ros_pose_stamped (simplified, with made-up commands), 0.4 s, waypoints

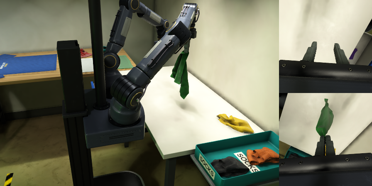R 492 127 1170, 0 0 -100, 78 62 0, 2. L 447 367 1048, 1 -15 -99, -96 -27 3, 42. Base. Camera -147 -1109 1568, 25 86 -44, 96 -28 1
right_pose: {position: {x: 0.4920, y: 0.1265, z: 1.1701}, orientation: {x: 0.436, y: 0.900, z: -0.001, w: 0.002}}
right_gripper: {position: 0.0022}
left_pose: {position: {x: 0.4472, y: 0.3674, z: 1.0477}, orientation: {x: 0.797, y: -0.599, z: 0.050, w: 0.057}}
left_gripper: {position: 0.0423}
base: {forward: 0.0000, left: 0.0000, turn_left: 0.000}

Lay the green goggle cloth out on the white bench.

right_pose: {position: {x: 0.4910, y: 0.1282, z: 1.1701}, orientation: {x: 0.424, y: 0.906, z: -0.002, w: 0.002}}
right_gripper: {position: 0.0041}
left_pose: {position: {x: 0.4411, y: 0.3689, z: 1.0309}, orientation: {x: 0.765, y: -0.638, z: 0.067, w: 0.057}}
base: {forward: 0.0000, left: -0.0002, turn_left: 0.000}
